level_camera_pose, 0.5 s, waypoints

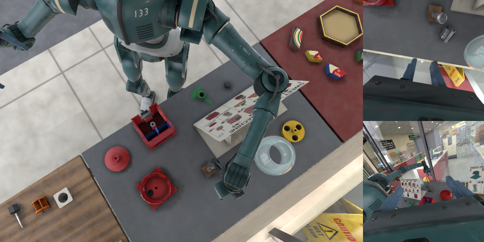R -462 607 305, 89 7 -44, -45 8 -89, 110. L 168 920 -29, 6 97 -22, 88 6 47, 35. Base. Camera 1145, 0 97 24, 100 0 0
R385652326589507456455508411110 L542730243506597478588506547035 B500500500

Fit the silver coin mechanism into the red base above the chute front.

L558755255503600499596498528035
